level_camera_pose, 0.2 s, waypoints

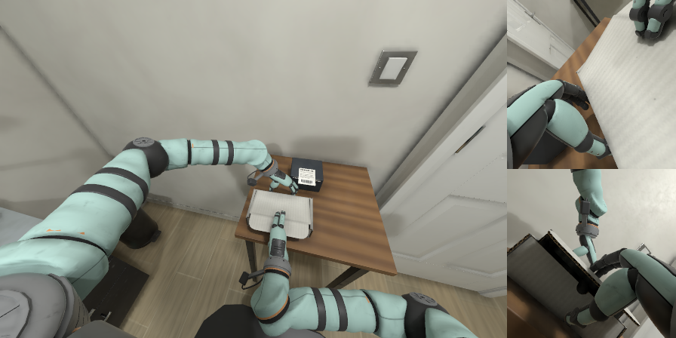R 55 495 238, 17 68 72, 15 -74 66, 66, tips 13 0 105, 18 79 106, 3 78 105. L 84 514 376, 0 100 0, -99 0 17, 64, tips 13 -1 105, 18 -78 105, 3 -77 105. Base. Camera 1353, -3 71 70, 100 4 0
R514624310517568572515426566066t500500500i500500500m500500500 L521629344500600500401500517064t500500500i500500500m500500500 B500500500

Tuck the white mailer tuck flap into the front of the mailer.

R514623309516574566517432572063i500498500m500498500 L521629344500600500402500517065i499500500
